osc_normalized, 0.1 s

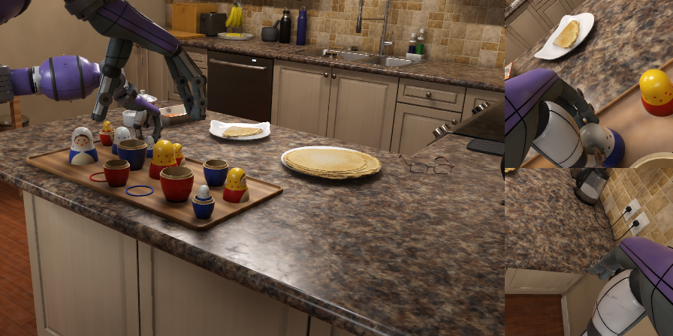R 376 -311 355, 0 0 -100, 100 0 0, 96, tips 15 -12 123, 21 106 124, 4 106 125, -13 107 122. L 536 538 59, 0 0 -100, -88 -48 0, 26, tips 15 -26 124, 24 -67 125, 6 -67 125, -10 -43 56. Base. Camera 247 -991 523, 35 88 -33, 93 -36 4

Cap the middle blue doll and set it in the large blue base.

[0.000, 0.000, 0.000, 0.000, 0.000, 0.000, -1.00, 0.000, 0.000, 0.000, 0.000, 0.000, 0.000, 0.000, 0.000, 0.000, 0.000, 0.000, 0.000, 0.005, -0.032, 0.126, 0.000, 0.001, -0.014, 0.78, -0.003, 0.012, 0.003, 0.000, -0.009, 0.006, 0.000, -0.009, 0.006, 0.000, 0.000, 0.000, 0.000, 0.000, 0.000]
